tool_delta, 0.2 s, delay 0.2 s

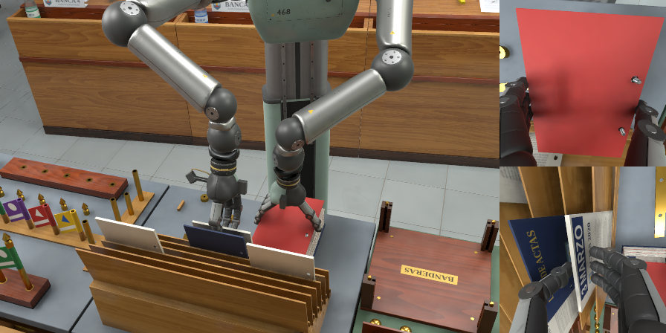R -125 957 972, -10 95 -30, 31 32 90, 22, tips 0 -20 145, 23 18 146, 0 19 146, -23 19 146. L 38 1068 1100, -2 100 6, 94 4 -34, 126, tips 0 82 141, 23 -80 143, 0 -80 143, -23 -80 143. Base. Camera 1165, -4 62 78, 100 6 0

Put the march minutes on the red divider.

R499500499500500500492t500505500i500495500m500496500r500495500 L499501509t500480508i500512505m500510504r500510504 B500500500
